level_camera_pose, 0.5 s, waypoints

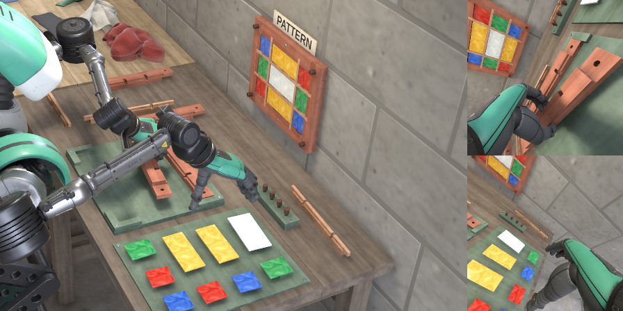R 37 929 1201, 0 100 0, 88 0 48, 96, tips 15 -12 123, 21 106 124, 4 106 125, -13 107 122, -28 104 102. L -143 1105 1581, -14 91 38, -93 1 -36, 33, tips 15 -21 124, 24 -69 125, 7 -69 125, -10 -42 57, -22 -42 51. Base. Camera 1159, 4 57 82, 100 -7 0
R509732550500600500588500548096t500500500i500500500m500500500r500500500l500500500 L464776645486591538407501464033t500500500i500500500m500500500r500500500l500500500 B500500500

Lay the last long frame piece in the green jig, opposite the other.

L442777630481591537411500453018t501477494i499512497m499512496r500498499l500500499
